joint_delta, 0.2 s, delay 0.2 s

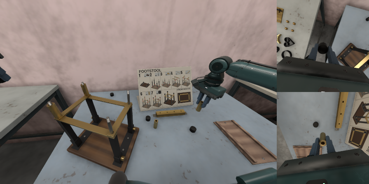R joints 108 74 -103 100 95 -94 -74, 429 -409 173, 0 -1 -100, 98 18 0, 21. L joints 112 61 -80 83 81 -105 18, 514 433 357, 34 16 -93, 2 -99 -16, 31. Torso joints 275. Base. Head -10 34. Camera 117 -16 502, 82 -14 -56, -17 -98 0

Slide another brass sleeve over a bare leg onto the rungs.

R557429559605587431711480 L501500500500500499500471 B500500500 E501500
